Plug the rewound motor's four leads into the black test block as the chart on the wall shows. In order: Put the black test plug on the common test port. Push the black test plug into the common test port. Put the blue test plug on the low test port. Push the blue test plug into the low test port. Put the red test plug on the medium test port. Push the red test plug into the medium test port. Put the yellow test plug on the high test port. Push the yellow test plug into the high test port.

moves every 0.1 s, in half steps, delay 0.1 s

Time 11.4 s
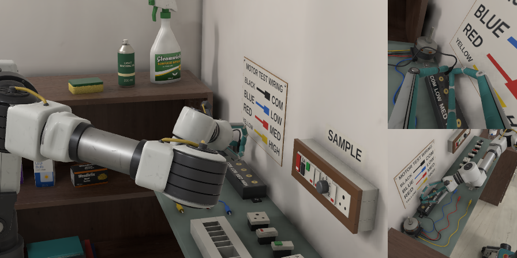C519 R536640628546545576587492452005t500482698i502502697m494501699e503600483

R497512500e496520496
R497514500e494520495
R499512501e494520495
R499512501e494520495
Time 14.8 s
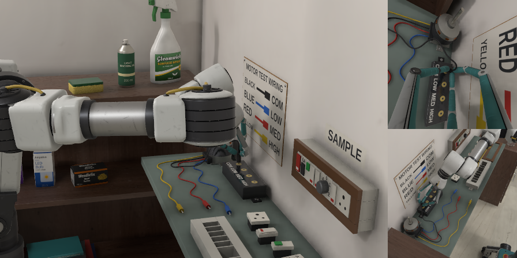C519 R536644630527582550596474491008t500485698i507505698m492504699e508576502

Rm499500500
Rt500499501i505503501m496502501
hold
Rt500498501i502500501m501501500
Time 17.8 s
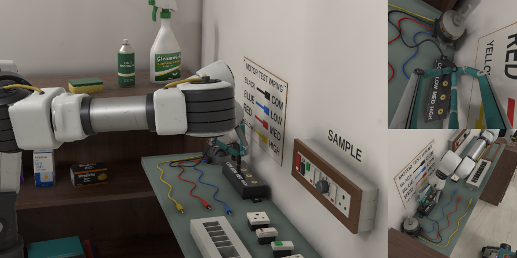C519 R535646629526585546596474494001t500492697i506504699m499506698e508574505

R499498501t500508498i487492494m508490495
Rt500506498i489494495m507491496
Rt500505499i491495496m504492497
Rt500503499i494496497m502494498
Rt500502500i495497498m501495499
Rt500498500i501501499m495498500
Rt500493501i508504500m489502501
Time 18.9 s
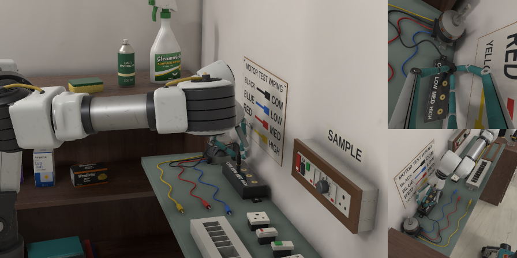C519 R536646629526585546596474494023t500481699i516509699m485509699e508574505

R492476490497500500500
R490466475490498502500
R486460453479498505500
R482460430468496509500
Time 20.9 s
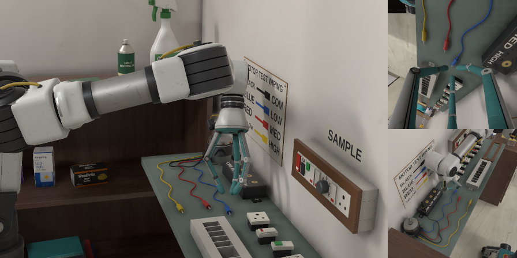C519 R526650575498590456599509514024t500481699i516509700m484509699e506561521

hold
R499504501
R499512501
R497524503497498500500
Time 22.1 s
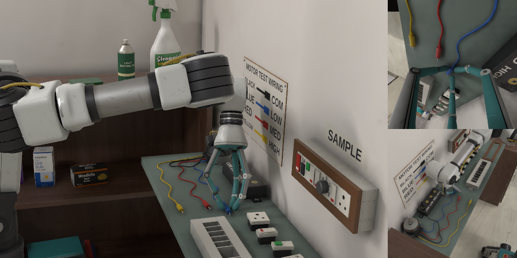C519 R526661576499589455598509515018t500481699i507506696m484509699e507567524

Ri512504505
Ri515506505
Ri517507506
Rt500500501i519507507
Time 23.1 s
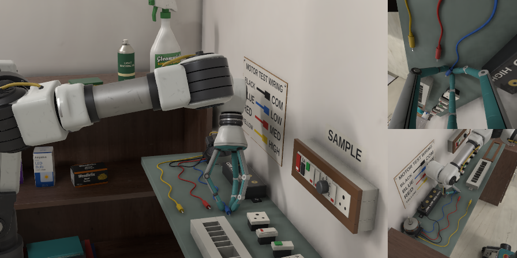C519 R526661576499589455598509515013t500483700i505505697m487507699e507567524

Rm504498500
Rm504498500
Rt500499500m504498500
Rm504497500
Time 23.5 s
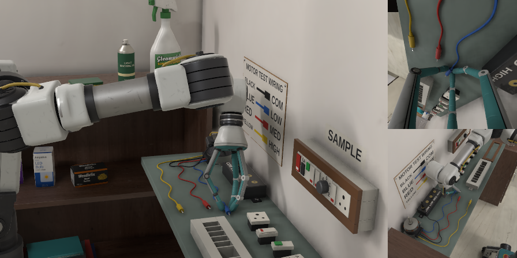C519 R526662576499589455598509515009t500483699i504505696m492505700e508567524

Rt500501500i506501503m501499500
Rt500508498i498497500m508495496
Rt500515495i489493496m517490491
Rt500520493i484489493m522487488
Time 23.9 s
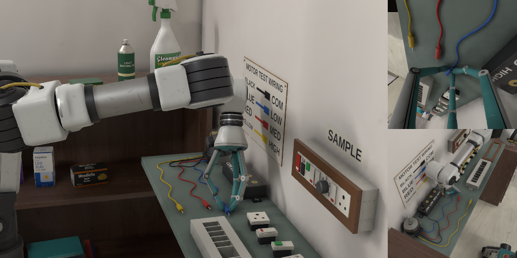C519 R526662576499589455598509515007t500483699i504504696m494503699e508567524

Ri484489493m522487489
R499504499
R499494499t500518495
R500480500508502497500
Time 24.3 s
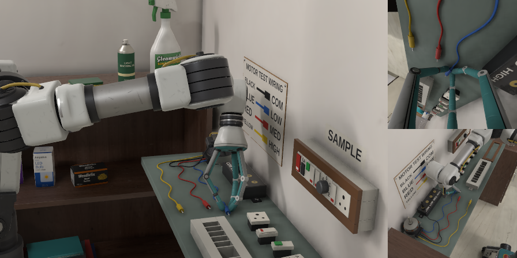C519 R526662576499589455598509515004t500484698i503504696m495503698e508567524

R500460503521506495500
R500442508535512491500t500514495i488491494m518489491
R499432516548516489500t500511496i491493496m514491493
R503434524553520486500
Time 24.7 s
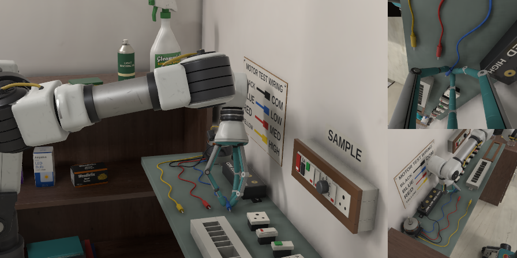C519 R527657577500593464599505513004t500485698i503504696m496503699e507564516

R506438532557520487500e484486395
R508446539557522487500t500514496i489491495m517489492
R508454545557520487500t500512497i491493496m514491493
R508462551557522487500
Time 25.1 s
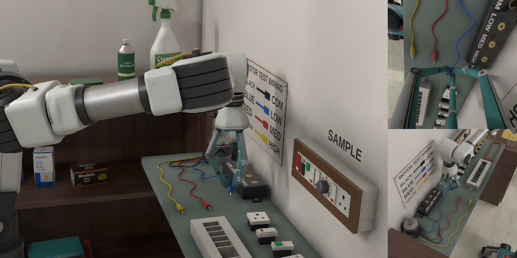C519 R529646585506600499600494499005t500484698i504504696m496504699e504561495

R510468552559520486500
R510474555559522486500t500512496
R512480556559520486500
R512484559559520486500
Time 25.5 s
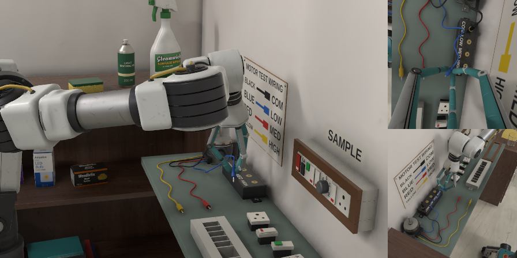C519 R531641596516594531598489484005t500484699i504504696m495504699e502567482

R513492560559520486500t500514496i489491495m517489492
R513500563559520486500t500516494i486490493m519488490e490578454
R513506563560520487500t500517493i484489492m521487488
R513514557560520487500t500517494m521487489
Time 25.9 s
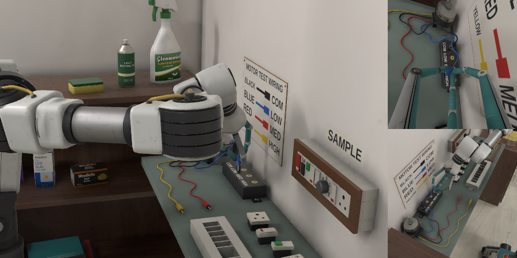C519 R535639606527579555595489470005t500485699i504504696m496504699e501576476

R510518549559520486500
R506520535553518486500
R504518522542514489500
R502512513528508493500
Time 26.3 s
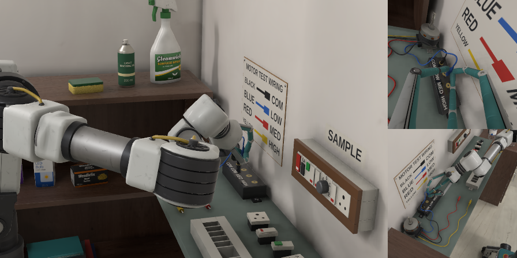C519 R538640616539555573590495456004t500485698i503504696m496504699e499596473

hold
R499500504505502497500t500511497i491493496m514491493
hold
hold
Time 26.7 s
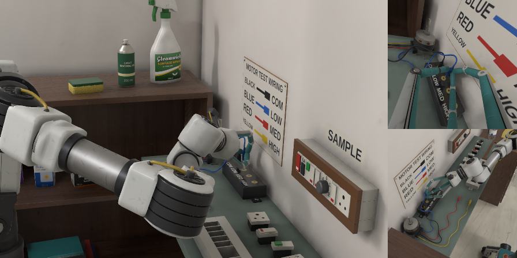C519 R539641618544545578588498452005t500485698i504504696m496504699e496607472

R499498501
hold
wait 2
R496504502500500497500
R496508502e493520499
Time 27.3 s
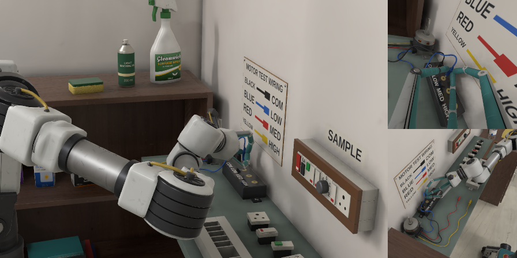C519 R539641618544545578588497452005t500485698i504504696m496504699e496607472

R496512502500500497500e491526498
R496512502e490528496
R497510503e491526498
R497510503e493520499
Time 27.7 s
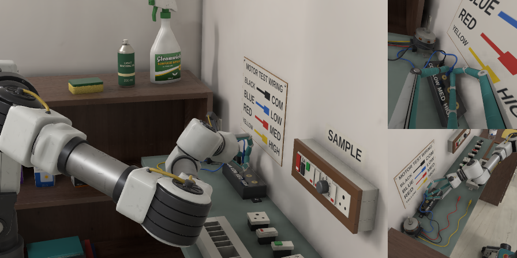C519 R539644618545544578588496452005t500485699i504504696m496504699e495611472

R500506503e494514497
R500506503
R500504503
R500506503
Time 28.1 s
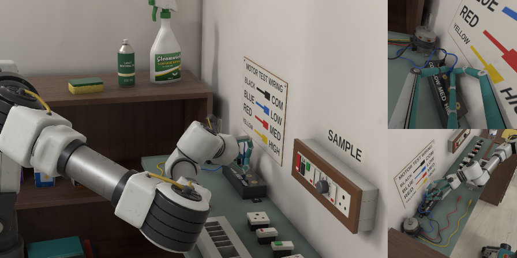C519 R539645618545544578588496452005t500485698i504504696m496504699e495613472

R499508501
R497510500
R497512500
R497512500
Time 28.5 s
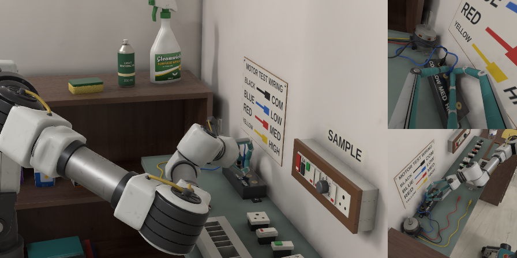C519 R539647618545544578588496452005t500484699i504504696m496504699e494615473

Rt500513496i488491495m516489492
Rt500515494i486490493m519488490
Rt500517494i484489492m521487489
hold
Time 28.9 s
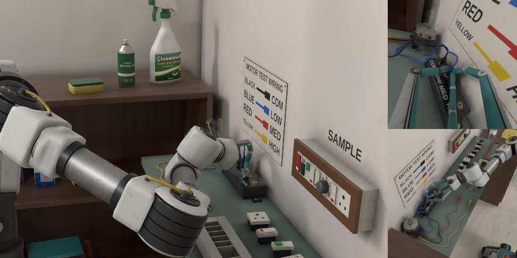C519 R539648618545544578588496452004t500485698i504504696m496504699e494616472

hold
R500500500t500509497i491494496m511492494
R500498500t500501500i499499500m501499500
R499496501496498499500t500499500i501500500m499500500
R497494503490496499500t500499500i501501500m499501500
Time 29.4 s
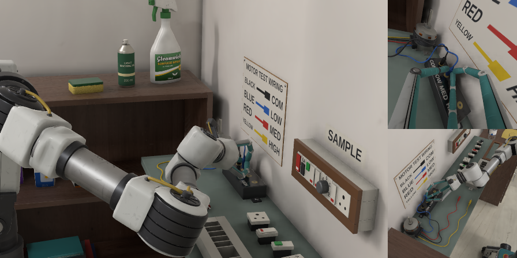C519 R539648618545544578588496452007t500484698i505505697m495504699e494615472

R499490504480490498500t500499500i502501500m499501500
R499484507467484498500
R499478510455476497500e544374537
R498476511443472497500e547352553
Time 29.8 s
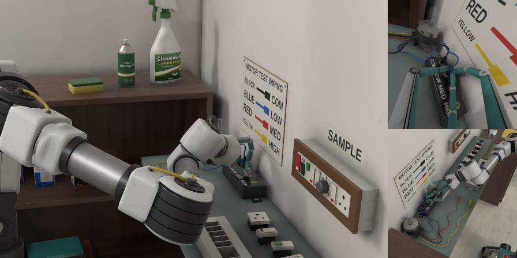C519 R539647619540553574590489459010t500482699i507506697m494505699e499603476

R501474511439470496500e542346570
R498476511436470496500t500502499m500500499
R496480510442472496500t500503499
R495482509450476498500t500504500
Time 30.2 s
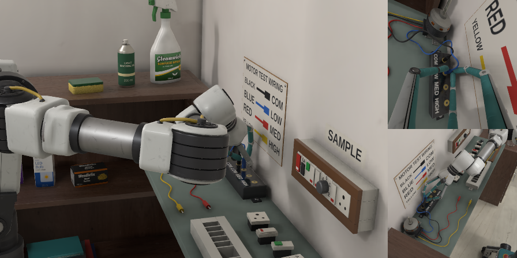C519 R539645620531575558595476481010t500483698i507506697m494506699e506580489

R493488505467484500500t500502500i502500500m498500500
R496492502t500500501i504501501m494502501
Rt500498501i506502502m492503501
Rt500497501i505502502
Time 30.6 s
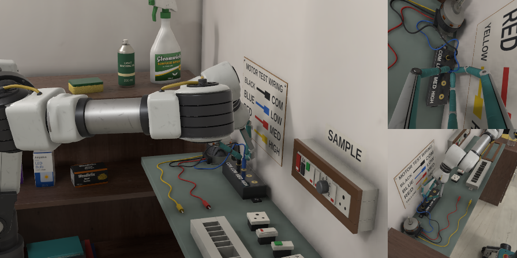C519 R538644620526585547596474494010t500486698i508506697m492506699e507573495

Ri504502502
hold
Rt500504500i497498500m504497500
Ri496497500
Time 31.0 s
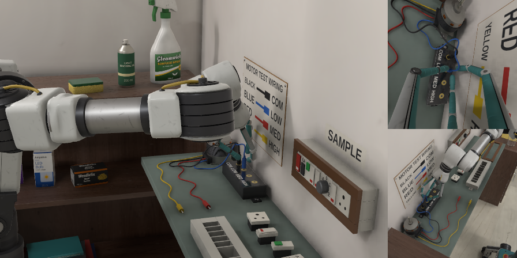C519 R538644619526585546596474494020t500483699i514509700m486509699e507573495

Ri496497500m504497500
Rt500504500i497498500m503498500
Rt500509497i489493495m512493495
Rt500501500i499499500m501499500
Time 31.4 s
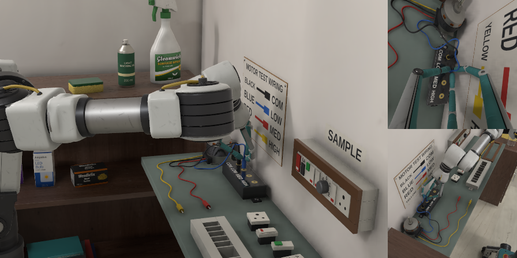C519 R538644619526585546596474494005t500490699i507504699m493504699e507573496

Rt500506498i491495497m509495497
Rt500514495i482490492m518490492
Rt500521491i474485486m526485486
Rt500518493i477487488m524486488
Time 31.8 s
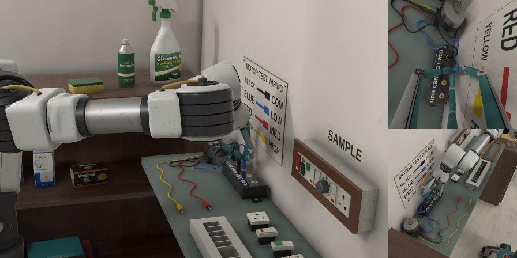C519 R538644619526585546596474494002t500492698i506503698m493504699e507573496

R497500503t500515494i480488490m521488489
R497502503i481489491m520488490
R496506502t500514495i481489492
R496512502m519489491
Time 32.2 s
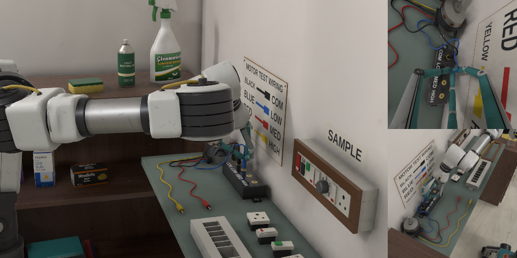C519 R538644619526585546596474494002t500492698i506503698m494504699e507573496

R497518500
R497522500t500513495i482490492
R496524499m517489492
R496524499t500512496i483490493
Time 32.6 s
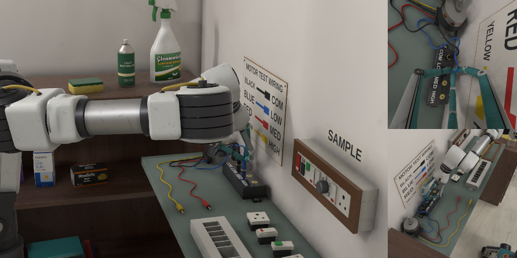C519 R538646619526584547596473494002t500492698i506504698m494505699e507574495

R496522499
Rt500513495i482489491m518487491
R499524499
R499522499t500511496i482489492m516487492
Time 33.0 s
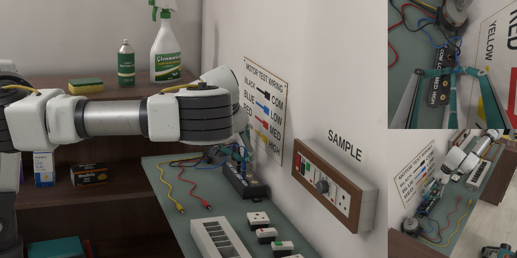C519 R538646619527584547596473494002t500493697i507505699m496507698e507575495

Rt500512496i480487491m518485491
Rt500516494i475484488m522482488
Ri475483487m522481487
hold
Rm522482488
R500516500
R500510500
R500504500
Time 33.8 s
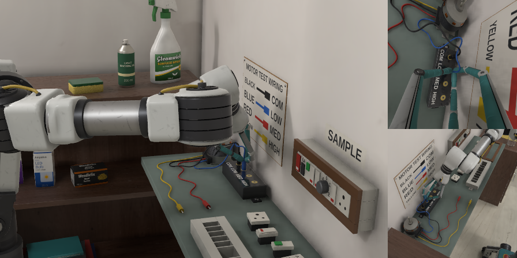C519 R538646619526584547596473494002t500494697i506506698m496508698e507575495

R501500501e500494503
R500496503e500494503
R500494503t500516494i476485488m518483489e499490499
Rt500515494i478486489m516484490e498496496
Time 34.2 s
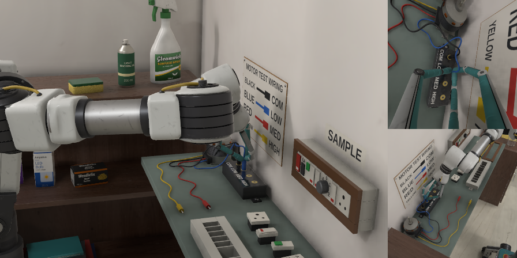C519 R538646619526585546596474494001t500493697i506504698m500507698e507574496

Rt500514495i480487490m514485491
Rt500511497i484490493m510488494
Rt500512496i483490492m511487493
Rm512487493
Rt500509498i487492494m508490496
Rt500507498i490494495m504492497
Rt500503499i494497497m500494498
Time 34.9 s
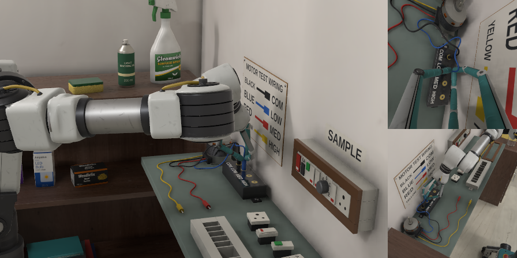C519 R538645619526585546596474494001t500492698i506503699m499506698e507573496

R497500503t500496500i502502499m492499500
Rt500491501i509505500m487503501
R497498500t500491502i511506501m487504502
R496496499m491504502
R496492496i503502501m496502501
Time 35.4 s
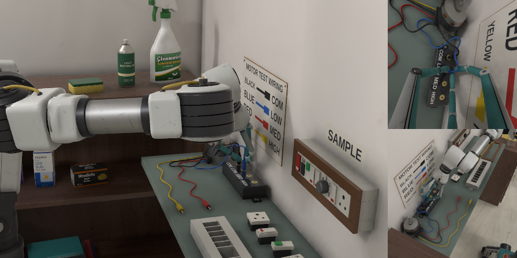C519 R538646620526585546596474494018t500483699i513507699m487507699e507573496

R493484493497500500500m499501500
R488472486494498500500
R477462471480496504500
R462456455466492507500
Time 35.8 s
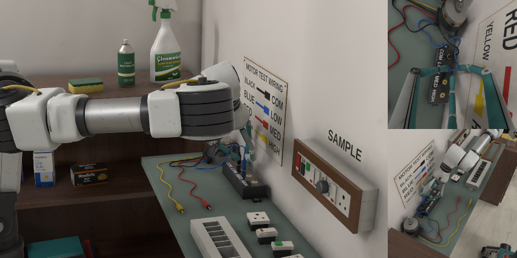C519 R537643618526586545596474495024t500481700i516509700m484510699e506570495

R448460438452486508500
R437472427444484512500e489430530
R432490417438482512500e491440537
R430504416438482512500e492450544
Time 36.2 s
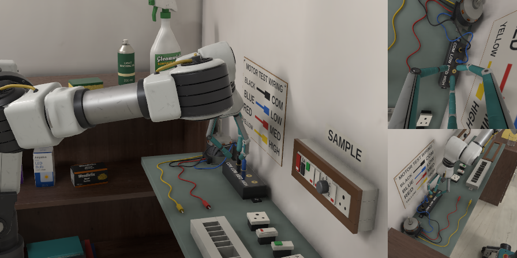C519 R529638605519596522597479509025t500481700i516510700m484510699e504559500

R432520417438482512500e497468551
R435534423438484512500e500480559
R444544436437484513500e504492579
R457548456438484512500
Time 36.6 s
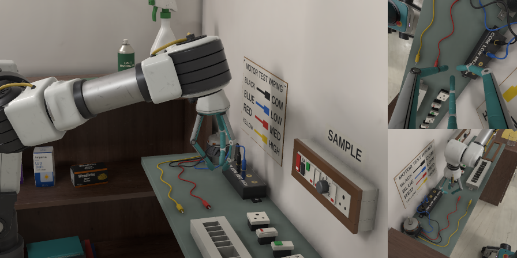C519 R517642589511599489597492524025t500481700i516510700m484510699e504554509

R472544475444484512500
R482536490454486510500
R491522498471492506500
hold
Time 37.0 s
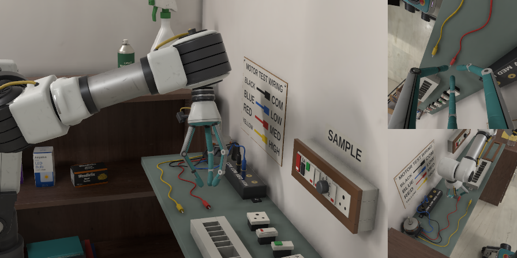C519 R513649583508591460594507533025t500481700i516510700m484510699e504556525

hold
hold
hold
hold
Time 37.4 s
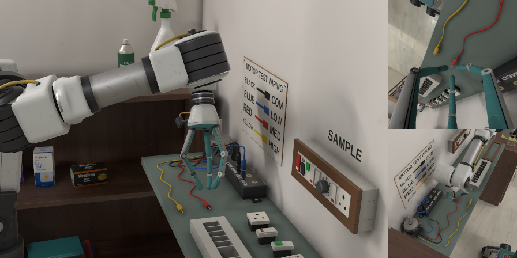C519 R512650582507590456594509534025t500481700i516510700m484510699e505556526

R497504503
R497512503500498500500
R497524503
R499532501
R497540500499498499500
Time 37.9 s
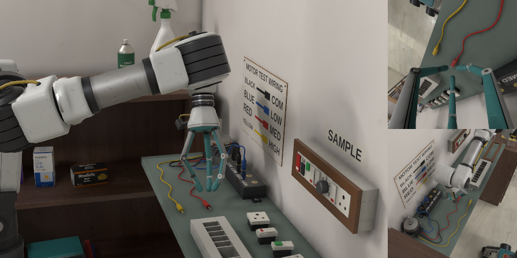C519 R512653582508590456593509534025t500481700i516510700m484510699e505558527

R497544500
R496542502
R497536503500498500500
R499526501
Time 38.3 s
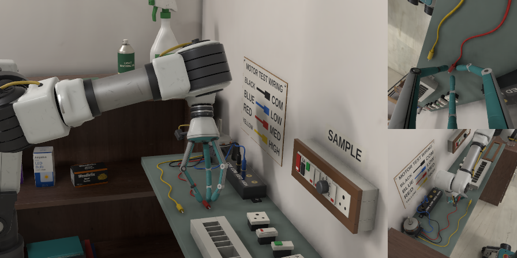C519 R513660583508589456593509535023t500481700i514509699m484510699e506563529

R499520499
Ri509503504
Ri512504505
Ri514505506
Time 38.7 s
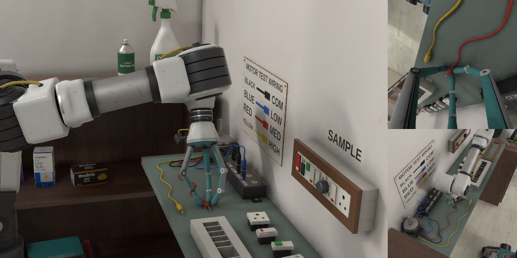C519 R512662583509589456593509536018t500481700i507506696m484510699e506564529

Rt500501500i516506506e500500500
Ri518506507
Ri520507507
Ri522508508
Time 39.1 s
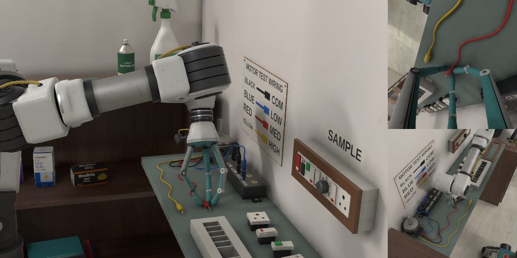C519 R513661583509589456593509536018t500481700i507506696m484510699e506563529

Rt500506500i507501505m504497500
R497512497i504501504
Rt500506500i503500504m504497500
R498512496t500500499i508502503m504498500
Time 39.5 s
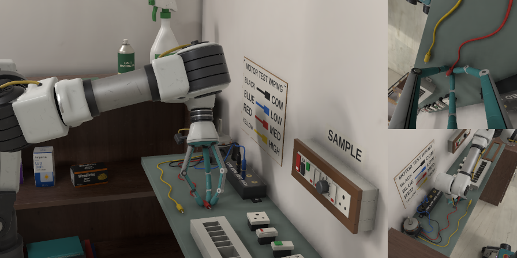C519 R512661583509589456593509536013t500484700i505505697m487507699e506563529

Rm504498500
Rm504498500
Rt500499500m504498500
Rm504498500
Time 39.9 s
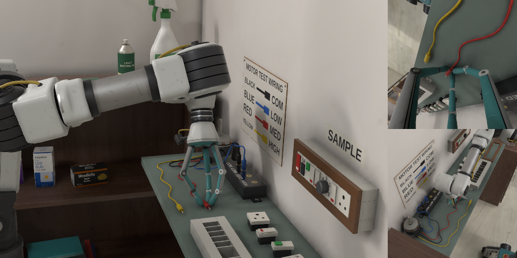C519 R513662583508589456593509536010t500483699i505505696m491505699e506563529

Rt500499501m505497500
Rt500503500i502499502m505497498
Rt500511496i493494498m513492493
Rt500518494i485489494m521487489
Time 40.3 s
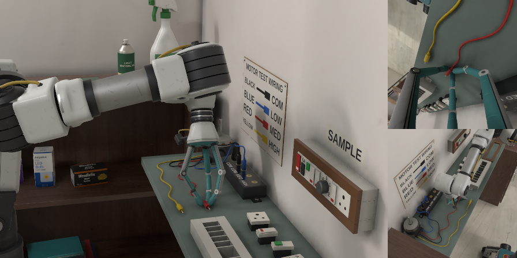C519 R513662583508589456593509536008t500483699i505505696m493504700e506563529

R497506497t500519493i484489493m520487489
R499496499t500517494
R501482499507504498500t500517494i485489493
R503464497521510497500t500517494
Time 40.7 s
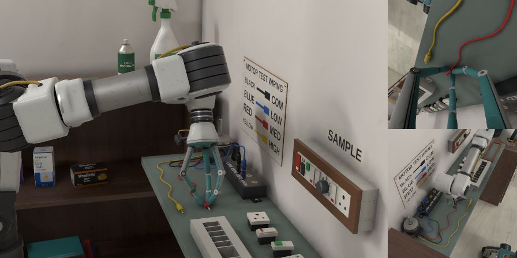C519 R512662583508589456593509536004t500484698i503504696m495503698e506563529

R507444498537516495500t500515496i489491495m516489492
R513436501549522493500t500512497i492493497m513491494
R520436505556524491500m512491494
R526440510558526493500
